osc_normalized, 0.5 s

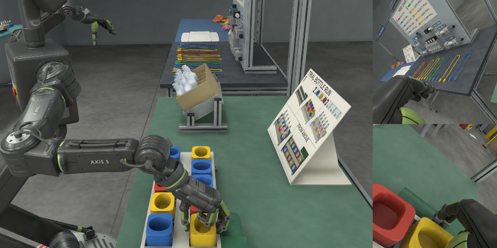R 223 -723 92, 0 -1 -100, 86 -50 0, 55, tips 15 11 125, 24 81 125, 6 81 126, -10 43 56, -22 42 51. L 372 413 337, 30 11 -95, -89 -32 -32, 96, tips 15 12 123, 21 -106 124, 4 -106 125, -13 -107 122, -28 -104 102. Base. Camera -144 -1337 654, 43 81 -39, 88 -48 -2

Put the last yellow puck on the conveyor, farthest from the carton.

[0.002, -0.004, -0.001, 0.000, 0.000, 0.000, -0.45, -0.001, -0.046, 0.000, 0.001, 0.057, 0.001, 0.000, 0.057, 0.001, 0.001, -0.004, 0.032, -0.003, -0.008, 0.026, 0.000, 0.000, 0.000, 0.000, 0.000, 0.000, -1.00, 0.000, 0.000, 0.000, 0.000, 0.000, 0.000, 0.000, 0.000, 0.000, 0.000, 0.000, 0.000, 0.000, 0.000, 0.000, 0.000, 0.000, 0.000]
